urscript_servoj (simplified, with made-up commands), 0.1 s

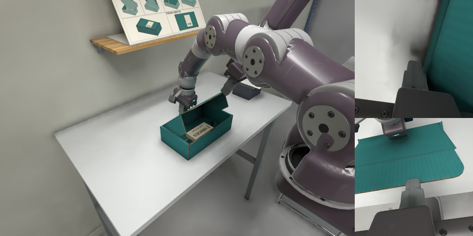R joints -32 8 29 119 93 -14 -64, 407 -33 1136, 46 1 -89, 1 -100 0, 0. L joints -21 77 -2 59 -5 38 -64, 592 -2 957, 14 1 -99, -99 -1 -14, 0. Torso joints 881. Base. Camera 56 512 1466, 61 -55 -58, -68 -74 -2
right: servoj([-0.5644, 0.1355, 0.5111, 2.0686, 1.6190, -0.2416, -1.1126])
right: rq_move(255)
left: servoj([-0.3686, 1.3523, -0.0340, 1.0313, -0.0944, 0.6599, -1.1179])
left: rq_move(255)
set_torso([0.881])
set_base([0.000, 0.000, 0.0000])

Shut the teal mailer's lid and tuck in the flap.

right: servoj([-0.6303, -0.1132, 0.9823, 1.8819, 1.2504, -0.3487, -0.6930])
right: rq_move(252)
left: servoj([-0.3691, 1.3481, -0.0268, 1.0439, -0.0926, 0.6493, -1.1100])
left: rq_move(245)
set_torso([0.879])
set_base([0.000, 0.000, 0.0002])
